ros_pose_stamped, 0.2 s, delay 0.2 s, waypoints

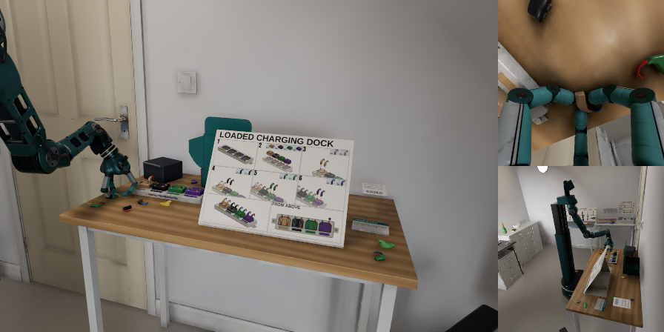R 512 39 -2, 0 0 -100, -52 86 0, 25, tips 0 -20 137, 18 10 136, -18 10 136. Base. Camera -416 -767 446, 91 31 -27, 33 -94 3
pose: {position: {x: 0.5119, y: 0.0389, z: -0.0020}, orientation: {x: -0.267, y: 0.964, z: -0.002, w: 0.001}}
gripper: {position: 0.0245}
thumb: {thumb_x: 0.0000, thumb_y: -0.0202, thumb_z: 0.1365}
index: {index_x: 0.0179, index_y: 0.0103, index_z: 0.1364}
middle: {middle_x: -0.0180, middle_y: 0.0104, middle_z: 0.1364}
base: {forward: 0.0000, left: 0.0000, turn_left: 0.000}

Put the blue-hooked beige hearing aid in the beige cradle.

pose: {position: {x: 0.5119, y: 0.0395, z: -0.0016}, orientation: {x: -0.267, y: 0.964, z: -0.003, w: 0.002}}
gripper: {position: 0.0122}
thumb: {thumb_x: 0.0000, thumb_y: -0.0143, thumb_z: 0.1366}
index: {index_x: 0.0116, index_y: 0.0070, index_z: 0.1364}
middle: {middle_x: -0.0116, middle_y: 0.0070, middle_z: 0.1364}
base: {forward: 0.0004, left: 0.0000, turn_left: 0.000}
